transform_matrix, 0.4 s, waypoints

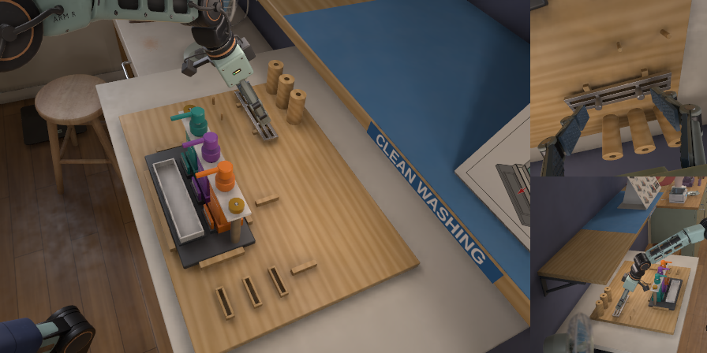R 752 94 67, 40 -15 -90, 33 94 -1, 104. Base. Camera 250 -398 671, 48 41 -78, 72 -69 8
matrix: -0.854 0.330 0.403 0.752 0.295 0.944 -0.146 0.094 -0.428 -0.006 -0.904 0.067; gripper: 0.104
base: 0.000 0.000 0.000

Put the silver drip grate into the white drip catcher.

matrix: -0.854 0.329 0.404 0.755 0.295 0.944 -0.145 0.093 -0.429 -0.005 -0.903 0.058
